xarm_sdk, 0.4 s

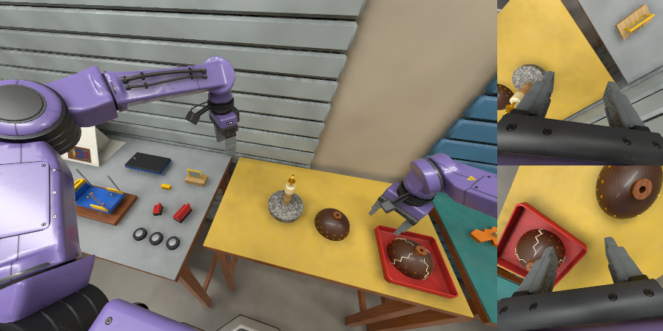R 513 -296 940, 0 -1 -100, 64 76 -1, 67. L 563 222 1075, 0 0 -100, 71 71 0, 70. Base. Head 16 46. Camera 128 22 1466, 67 19 -72, 27 -96 0
right.set_servo_cartesian([512.5, -296.4, 939.6, -179.6, 0.5, 139.9])
right.set_gripper_position(606)
left.set_servo_cartesian([563.4, 222.0, 1074.7, -179.9, 0.0, 134.9])
left.set_gripper_position(633)
base.move(0.0, 0.0, 0.0)
head.move(15.9, 45.8)

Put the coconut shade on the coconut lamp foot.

right.set_servo_cartesian([536.1, -196.4, 936.3, -180.0, 0.1, 139.9])
left.set_servo_cartesian([562.8, 222.1, 1074.6, -179.8, 0.1, 134.9])
